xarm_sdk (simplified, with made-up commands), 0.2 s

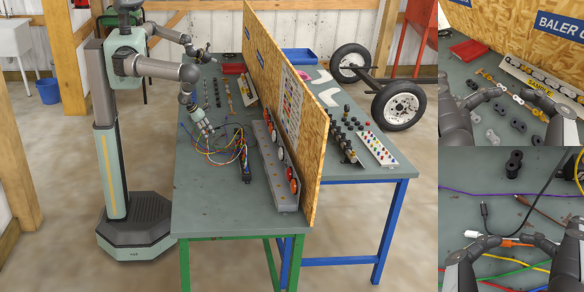R 487 -120 37, 56 4 -82, 10 -99 2, 26, tips 0 -23 129, 23 99 132, 0 21 130, -23 100 131. L 562 516 227, 73 50 -47, 57 -82 1, 25, tips 0 23 129, 23 -102 129, 0 -20 131, -23 -103 129. Base. Camera 429 -2123 1057, 5 87 -49, 100 -5 0
right.set_servo_cartesian([487.0, -120.3, 37.0, 178.5, -34.4, 6.7])
right.set_gripper_position(173)
right.move_thumb(0.0, -22.8, 128.6)
right.move_index(23.0, 98.9, 132.4)
right.move_middle(0.0, 20.5, 130.4)
right.move_ring(-23.0, 100.1, 131.4)
left.set_servo_cartesian([562.2, 516.4, 226.7, 178.6, -62.0, 35.9])
left.set_gripper_position(170)
left.move_thumb(0.0, 22.7, 129.0)
left.move_index(23.0, -102.3, 129.3)
left.move_middle(0.0, -20.3, 130.5)
left.move_ring(-23.0, -102.8, 129.0)
base.move(0.0, 0.0, 0.0)

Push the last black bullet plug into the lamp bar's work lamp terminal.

right.set_servo_cartesian([487.1, -120.0, 67.1, 178.5, -34.4, 6.6])
right.move_thumb(0.0, -22.5, 129.3)
right.move_index(23.0, 102.3, 129.1)
right.move_ring(-23.0, 103.3, 128.5)
left.set_servo_cartesian([561.9, 516.5, 226.7, 178.5, -62.0, 35.9])
left.set_gripper_position(171)
left.move_thumb(0.0, 23.0, 129.2)
left.move_index(23.0, -101.8, 129.5)
left.move_middle(0.0, -20.4, 130.5)
left.move_ring(-23.0, -102.9, 128.7)
